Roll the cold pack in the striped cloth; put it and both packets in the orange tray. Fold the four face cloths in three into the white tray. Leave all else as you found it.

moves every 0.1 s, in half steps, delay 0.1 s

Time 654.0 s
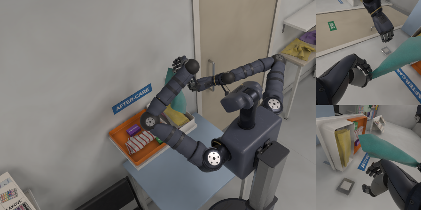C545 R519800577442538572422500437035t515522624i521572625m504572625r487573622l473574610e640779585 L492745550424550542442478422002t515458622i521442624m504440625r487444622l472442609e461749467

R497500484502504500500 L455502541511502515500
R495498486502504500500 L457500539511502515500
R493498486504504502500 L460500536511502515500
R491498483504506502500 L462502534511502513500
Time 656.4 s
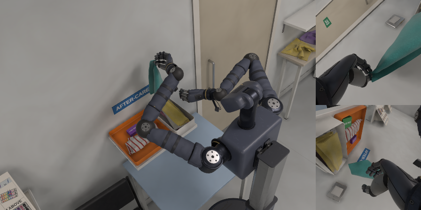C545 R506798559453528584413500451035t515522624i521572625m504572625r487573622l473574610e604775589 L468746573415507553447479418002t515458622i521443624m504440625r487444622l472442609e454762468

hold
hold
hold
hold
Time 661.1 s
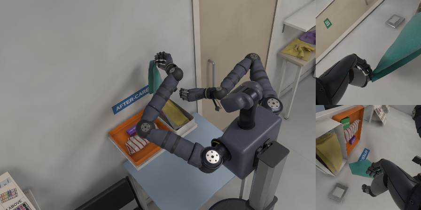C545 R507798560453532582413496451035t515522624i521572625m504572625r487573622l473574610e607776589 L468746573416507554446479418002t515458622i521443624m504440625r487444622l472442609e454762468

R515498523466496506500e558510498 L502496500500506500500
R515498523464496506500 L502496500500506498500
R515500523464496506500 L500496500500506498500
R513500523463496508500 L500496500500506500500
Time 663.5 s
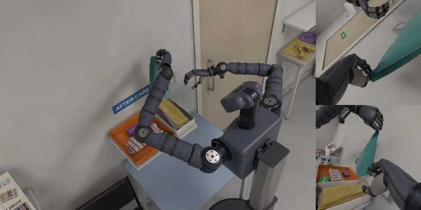C545 R513803581433568469427433512038t514520624i521573625m504574625r487574622l473576610e640799586 L469742575434509575426479437002t515458622i521442624m504440625r487444622l472442609e451765463

R491508511466500502500 L500496500500506500500
R491508509466498502500e484542499 L500496500500506500500
R491510509466500502500e482548497 L500496500500506500500
R489510509466500502500e484546495 L500496502500506500500
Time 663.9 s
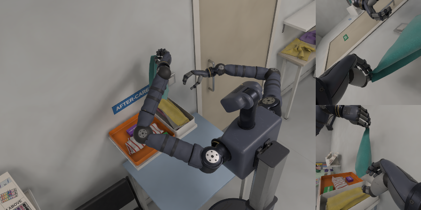C545 R511805583433556451427438528038t514520624i521573625m504574625r487574622l473576610e637806586 L470741576438509578422479441001t515458622i521442624m504440625r487444622l472442609e451766463

R489510509466500504500e482542495 L502496502500506500500
R488512507466500502500e480540495 L502496500500506500500
R488512507466500502500e480542493 L500496500500506500500
R488510507466500502500e481542491 L500496500500506500500
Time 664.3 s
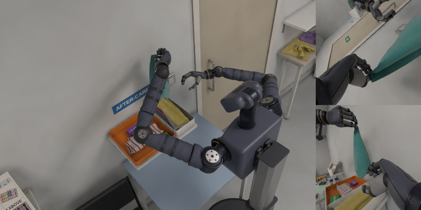C545 R509807585433541439428446544038t514520624i521573625m504574625r487574622l473576610e633816585 L470740576442509581420479444001t515458622i521442624m504440625r487444622l472442609e450766463

R486512505466500502500e479540491 L500496500500506500500
R484512505466500502500e479540489 L500496500498506498500
R484512505466500502500t501499500i500501500m500501500r500501500l500501500e477540489 L500496500498506500500
R484512505466500502500e477540487 L502496500500506500500
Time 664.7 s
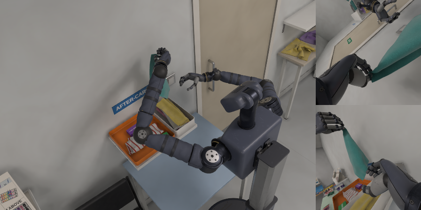C545 R505809586432523430428459556038t514520624i521573625m504574625r487574622l473576610e629825582 L470739576445510583417479448001t515458622i521442624m504440625r487444622l472442609e450767463

R484512505466500502500e477540485 L502496500500506500500
R482512503466500502500e475538484 L500496500500506500500
R480512501466500502500e475538482 L500496500500506500500
R480512501466500502500e475538480 L500496502500506500500
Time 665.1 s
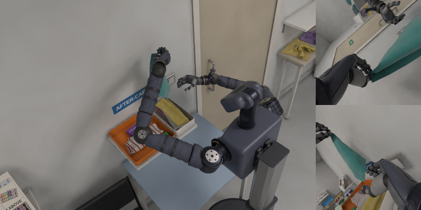C545 R502810587432503426428474565040t515520624i521574625m504575625r487575622l473577610e624833579 L470738577449510586415479452001t515458621i521442624m504440625r487444622l472442609e450767463

R480512501468500502500e475534480 L500496502500506500500
R482512499474500500500e481526485 L502498500500506500500
R486508499478500501500e483522487 L502498500500504500500
R490506497484500501500e487518487
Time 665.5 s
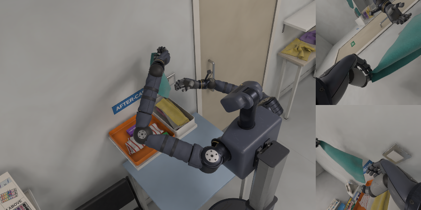C545 R497812587433486428428489569040t515520624i521574625m504575625r487575622l473577610e619840575 L471738577453510588413479456001t515458621i521442624m504440625r487444622l472442609e450768463

R494502500492500501500e491512491 L500498500500502500500
R498502498496500500500e496506496
hold
hold
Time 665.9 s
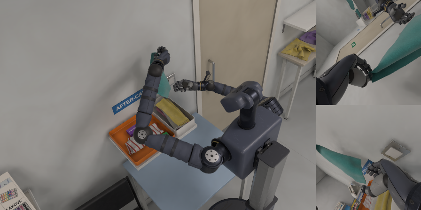C545 R496813587433479429428495569040t515520624i521574625m504575625r487575622l473577610e617843573 L471738577455510589412479457001t515458621i521442624m504440625r487444622l472442609e450768464

hold
hold
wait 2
R496500502500498500500
R492502501
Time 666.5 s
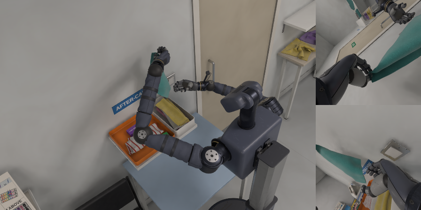C545 R496813587433479429428495570040t515520624i521574625m504575625r487575622l473577610e617843573 L471738577455510589412479457001t515458621i521442624m504440625r487444622l472442609e450768464

R484504501498496500500
R478504501496494500500
R472504498496492500500
R470504498496490498500
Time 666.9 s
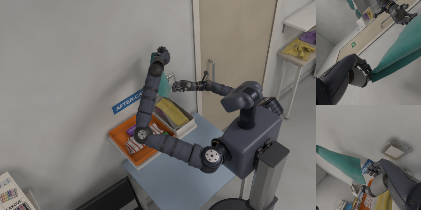C545 R493814587435478427426496567040t515520624i521574625m504575625r487575622l473577610e613843573 L471737577455510589412479457001t515458621i521442624m504440625r487444622l472442609e450768464

R470504496496490498500
R472502492496490500500
R475500490496492500500
R477498489498492498500
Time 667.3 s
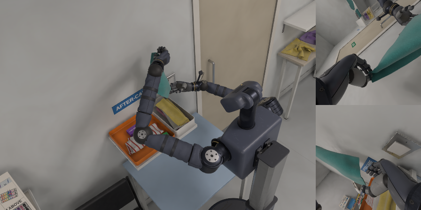C545 R487815586441477423421499561040t515520624i521574625m504575625r487575622l473577610e605843573 L471738577455510589412479457001t515458621i521442624m504440625r487444622l472442609e450768464

R479498485498494498500
R479498483498496498500t500501500m500499500
R479496481498496500500t500500501
R481492481500496500500
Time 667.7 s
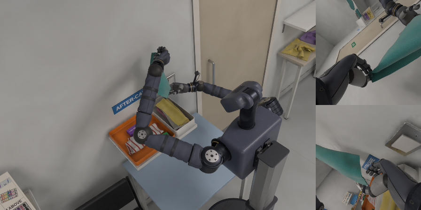C545 R482814582444476421418501558040t515520624i521574625m504574625r487575622l473577610e600842573 L471737577455510589412479457001t515458621i521442624m504440625r487444622l472442609e450768464

R483490481
R485488479500498498500t500501500i500499500r500499500l500499500
R489490479
R493490484500498500500
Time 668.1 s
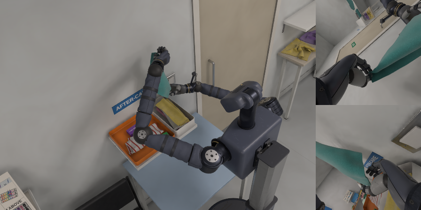C545 R478812578446476419417501556039t515520625i521574625m504574625r487575622l473577610e597841573 L471738577455510589412479457001t515458621i521442624m504440625r487444622l472442609e450768464

R495494488500498500500
R497496492e502492506
Re504494506
hold
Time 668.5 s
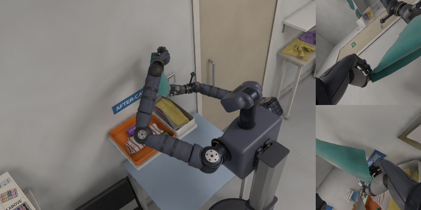C545 R477811575447476419416501555039t515520625i521573625m504574625r487574622l473576610e596840574 L471738577455510589412479457001t515458621i521442624m504440625r487444622l472442609e450768464

hold
Rt500503500i500497500m500497500r500497500l500498500
Rt500506499i500498500m500499500l500497500
Rt500504500i500498500m500497500r500497500l500499500
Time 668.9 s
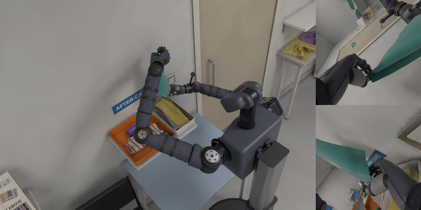C545 R477811575447476419416501555035t515522625i521572625m504572625r487572622l473575610e596840574 L471737577455510589412479457001t515458621i521442624m504440625r487444622l472442609e450768464

Rt500503499m500499500r500497500l500496500
Rt500506499i500497500m500498500
Rt500501500i501500500
Rt500504500i500498500m500498500
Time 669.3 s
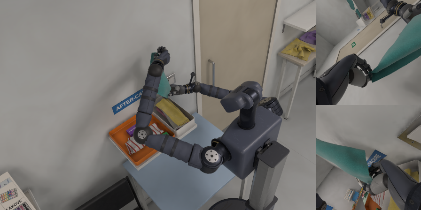C545 R477811575447476419416501555027t515528624i521569625m504570625r487569621l473571610e596840574 L471737577455510589412479457001t515458621i521442624m504440625r487444622l472442609e450768464

Rt500498501m500498500
Rt500502500i500498500r500497500l500497500
Rt499500500i500497500m500497500
Rt500503499i500499500m500499500
Rt500507498i500497499m500498499
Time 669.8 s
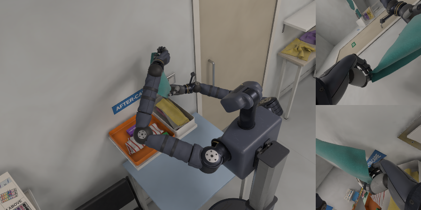C545 R477811575447476419416501555023t515529624i521567625m504567625r487566621l473568610e596840574 L471738577455510589412479457001t515458621i521442624m504440625r487444622l472442609e450768464

Rt500501500i500499500m500499500r500497500l500497500
Rt500503500i500498500m500498500
Rt500498501i500497500m500497500
Rt500501500i500499500m500499500
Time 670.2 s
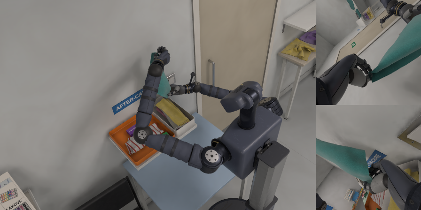C545 R477811575447476419416501555017t515533624i521565625m504565625r487563621l473565610e596840574 L471738577455510589412479457001t515458621i521442624m504440625r487444622l472442609e450768464

Rt500498500i500498500m500498500
Rt500502500i499500500m500499500
Rt500501500i500498500m500497500r500497500l500498500
Rt500501500i500499500m500499500
Rt500505499i500497500m500499500
Rt500499500i500501500
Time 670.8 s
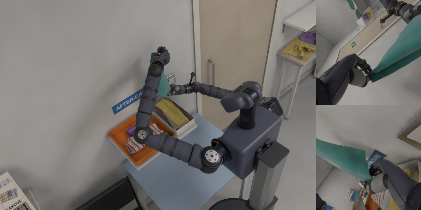C545 R477811575447476419416501555014t515533624i521562625m504562625r487561621l473563610e596840574 L471738577455510589412479457001t515458621i521442624m504440625r487444622l472442609e450768464

Rt500503500i500499500m500499500r500498500l499497500
Rt500499501i500499500m500498500r501500500l500499500
Rt500501500m500499500r500497500l500497500
Rt500498500m500499500r500501500l500501500
Rt500503499i500499500r500497500l500497500
Rt500502500i500498500m500497500r500499500l500499500
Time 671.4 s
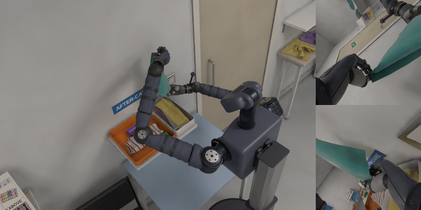C545 R477811575447476419416501555011t515535624i521560625m504560625r487559621l473561610e596840574 L471737577455510589412479457001t515458621i521442624m504440625r487444622l472442609e450768464

Rt500501500i501500500m500499500r500497500l500497500
Rt500504499i500498499m500499499r500497500l500498500
Rt500499500i500501500m499500500l500497500
Rt500503499i500498500m500499500
Rt500506498i500496499m500498499
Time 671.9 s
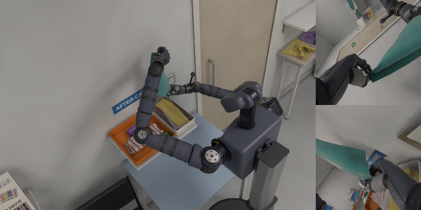C545 R477811575447476419416501555005t515538623i521558624m504558625r488555622l473557610e596840574 L471738577455510589412479457001t515458621i521442624m504440625r487444622l472442609e450768464

Rt501508498m501497499
hold
Ri500497499r500499500
Rl500499500
Rt500506498i499496499
hold
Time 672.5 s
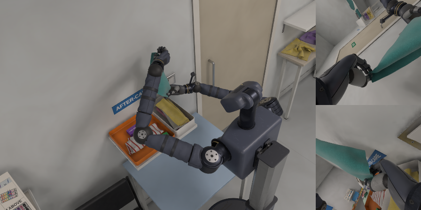C545 R477811575447476419416501555001t516541623i521557625m505557625r488553621l473555610e596840574 L471738577455510589412479457001t515458621i521442624m504440625r487444622l472442609e450768464

hold
Rm500498499r500499500
hold
Ri500495499
hold
Rm500498500
Rm500497500l500499500
hold
Rt500507498i500495498r500499500
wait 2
R502496500502500498500m500497499l500499500 L498500496
R504492502506500496500 L495500492
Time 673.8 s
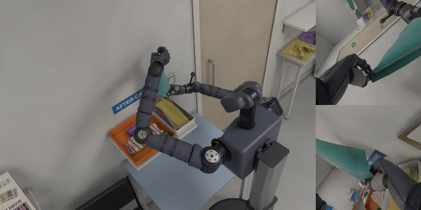C545 R477811575447476419416501555000t516541623i521557625m504556625r488552621l473554610e596840574 L471738577455510589412479457001t515458621i521442624m504440625r487444622l472442609e450768464

R508486506512498493500i500494498 L491498485498500498500
R511480509517498491500 L485498481
R515474509521498489500 L481500477e492500475
R517472509525496486500 L482502475498500498500
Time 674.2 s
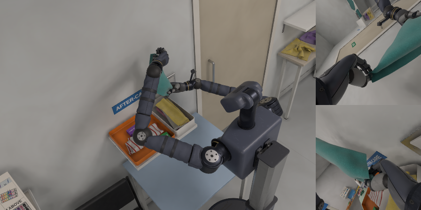C545 R478808576447485417416501554000t516541623i521557625m504556625r488552621l473553610e598834578 L469737575455511588412479457001t515458621i521442624m504440625r487444622l472442609e449769462

R515470509527496486500 L480500473
R515470509525498486500t500507497 L480502473498500498500
R515470511525498486500 L480502475498500498500
R515470511525498486500 L482502475498498498500
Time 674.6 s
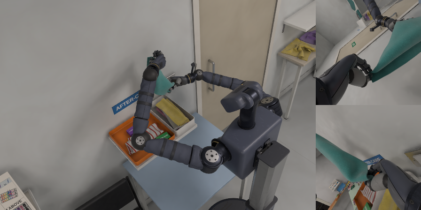C545 R482803578448506415415499552000t516541623i521557625m504556625r488552621l473553610e602822585 L464738569455513588412480458001t515458621i521442624m504440625r487444622l472442609e447770456

R513470511525498486500 L484502475498498498500
R513470509525498486500 L484504475498500498500
R512470507525498486500 L483504477498500498500
R510470505525496486500 L483504477498500498500
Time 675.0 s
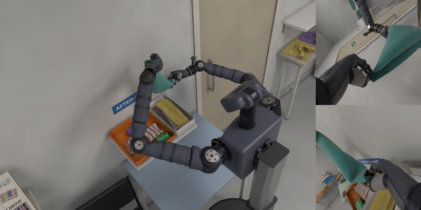C545 R485798581451528417414499551000t516541623i521557625m504555625r488552621l473553610e603810588 L461739563455514588412481457001t515458621i521442624m504440625r487444622l472442609e446772451

R510470505527496486500e497442508 L485504477498500498500
R510470505527498486500 L485506479498500498500
R510470505525498486500 L487506479498500498500
R508470503525496486500 L489506479498500498500
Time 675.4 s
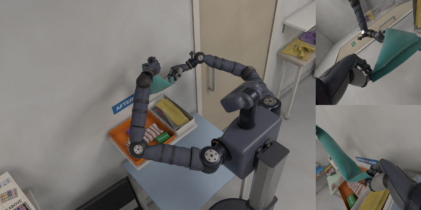C545 R487792582457549424413498549000t516541623i521557625m504555625r488552621l473553610e603798590 L457740559455516588411482457001t515458621i521442624m504440625r487444622l472442609e445774447

R506470502527496486500 L489506481498500498500
R506470502527498488500 L491506483498500498500
R504470500527498488500 L493506484498500498500
R504472500527496488500 L493506484498500498500
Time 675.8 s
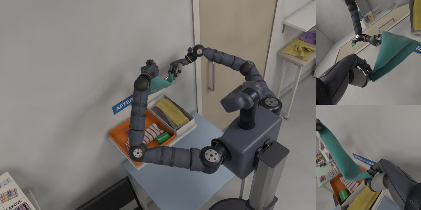C545 R489786584464566434411498546000t516541623i521557625m504555625r488552621l473553610e600788590 L455741554455518587411483458001t515458621i521442624m504440625r487444622l472442609e444775444

R502470498527496488500 L495508486498500498500e499498484
R500472496527496488500 L497508488498500498500
R498472496529496488500 L499506488498500498500
R498470496529496488500 L499508488498502496500
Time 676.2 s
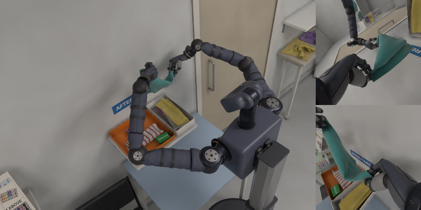C545 R490781584473581449410497543000t516541623i521557625m504555625r488552621l473553610e596779588 L454743551455520587411484458001t515458621i521442624m504440625r487444622l472442609e444776440

R498470496529496490500 L499510490
R498472496529494490500e483458485 L499512490498500498500
R498472496529494490500e485456483 L501512490496500498500
R498472494529494490500 L503514490496502498500
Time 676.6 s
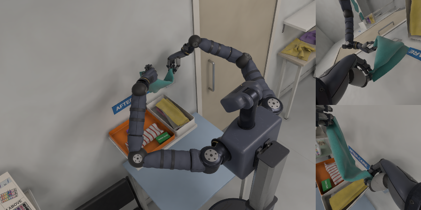C545 R489775584481592467408495539000t516541623i521557625m504555625r488552621l473553610e592769585 L453745549456522587410485459001t515458621i521442624m504440625r487444622l472442609e443777438

R500472494529494490500t500507498 L501518490498502496500
R498472494529494490500 L501518490498500496500
R498474496531496490500 L501518490498500498500
R498474494531494490500 L501520490498502498500
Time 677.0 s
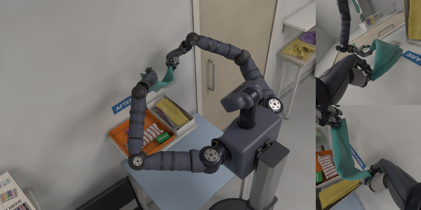C545 R490769584489599487406494534000t516541623i521557625m504555625r488552621l473553610e588761581 L454749547458525587409487460001t515458621i521442624m504440625r487444622l472442609e443779435

R498474494529494492500 L501522490498502496500
R496474494529494492500r500499500 L503522490496502496500
R498474494531494490500 L503524490
R498474494531492490500 L501526490498502498500
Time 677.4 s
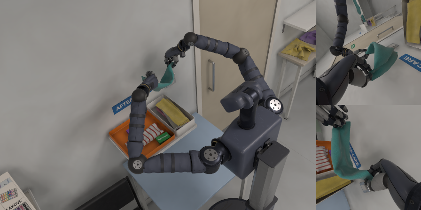C545 R489764583496599509404493528000t516541623i521557625m504555625r488551621l473553610e585754577 L454754545459527587409488461001t515458621i521442624m504440625r487444622l472442609e443782432

R498474494531492492500 L501526490498502496500
R497474492531494492500e493470478 L503526492
R498474494531494492500e494470476 L504528492496502496500
R499476492531492490500 L504530492
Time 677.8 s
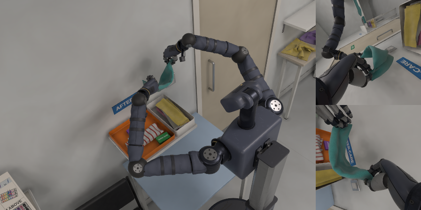C545 R489758583501595532403494522000t516541623i521557625m504555625r488551621l473553610e583748572 L454760543461529587408490462001t515458621i521442624m504440625r487444622l472442609e443785429

R498476494531492490500 L503530492498500498500
R496476494529494492500 L503530492498500498500
R497476492529494492500 L503532492496502496500
R497478492529494492500 L504528494e501508482
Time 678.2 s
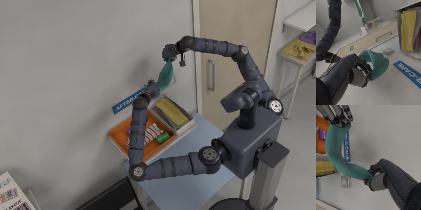C545 R488752582505585553401496515000t516541623i521557625m504555625r488551621l473553610e581743567 L455767541462532587408491463001t515458621i521442624m504440625r487444622l472442609e443788426

R496480494524494494500 L504524494498502498500e503502486
R498484496518496493500 L504520494498502498500
R498490498512498495500 L502514498
R498492498508498499500 L502508500
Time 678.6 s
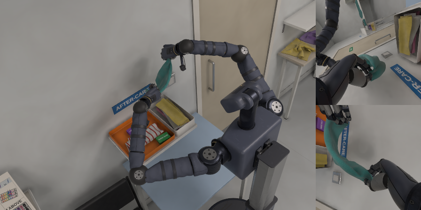C545 R488748582507573568401500511000t516541623i521557625m504555625r488551621l473553610e580741564 L456772540464534587407492464001t515458621i521442624m504440625r487444622l472442609e443789422

hold
hold
hold
hold
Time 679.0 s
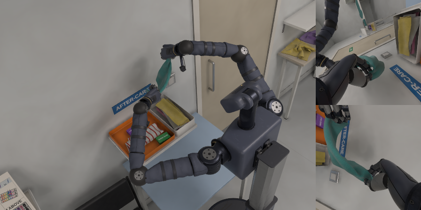C545 R487747581507571570401500510000t516541623i521557625m504555625r488551621l473553610e580740563 L456773540464534587407493464001t515458621i521442624m504440625r487444622l472442609e443790422

hold
hold
hold
L500500500
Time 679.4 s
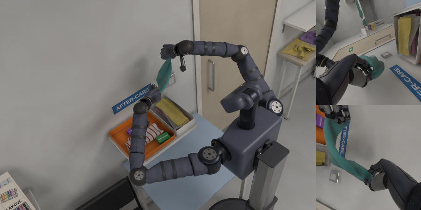C545 R487747581507571570401500510000t516541623i521557625m504555625r488551621l473553610e580740563 L456773540464534587407493464001t515458621i521442624m504440625r487444622l472442609e443790422

hold
hold
hold
hold
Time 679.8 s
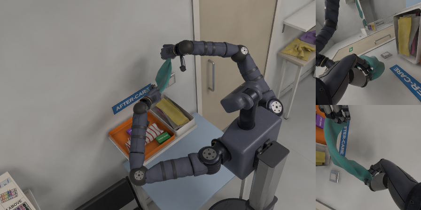C545 R487747581507571570401500510000t516541623i521557625m504555625r488551621l473553610e580740563 L456773540464534587407493464001t515458621i521442624m504440625r487444622l472442609e443790422

hold
hold
hold
hold
